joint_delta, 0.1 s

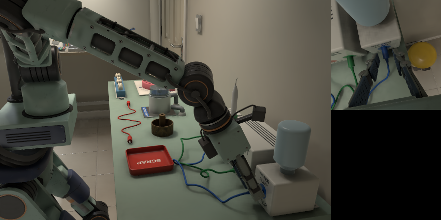R joints 88 59 60 92 -45 35 -20, 518 -411 60, 49 0 -87, 0 -100 0, 36. Torso joints 357. Base. Camera 222 -914 450, 18 92 -35, 98 -20 0

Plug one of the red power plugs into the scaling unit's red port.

R520486517514504510502500 B500500500
